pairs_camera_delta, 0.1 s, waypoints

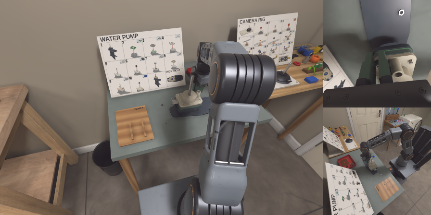R 171 -86 734, -2 68 74, 29 71 -64, 9. Base. Head -14 49. Camera 590, 0 -66 -75

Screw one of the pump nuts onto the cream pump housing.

position x=+0 y=-1 z=-1 rotation rx=+0.0 ry=+0.7 rz=+0.5 grip=+6 | base forward=+0 left=+0 turn_left=+0.0 | head pan=+0.3 tilt=-0.1
